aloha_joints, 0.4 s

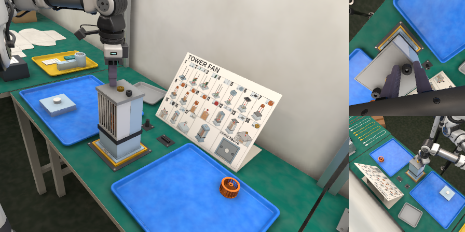R joints -58 92 78 139 80 97 140, 546 -60 252, 1 0 -100, 67 74 1, 25. Torso joints 679. Base. Camera 36 -550 607, 74 38 -56, 52 -84 13
[-1.015, 1.597, 1.354, 2.432, 1.401, 1.693, 2.443, 0.23, 0.679, 0.000, 0.000, 0.000]

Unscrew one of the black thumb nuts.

[-1.017, 1.589, 1.353, 2.435, 1.408, 1.697, 2.528, 0.00, 0.679, 0.000, 0.000, 0.000]
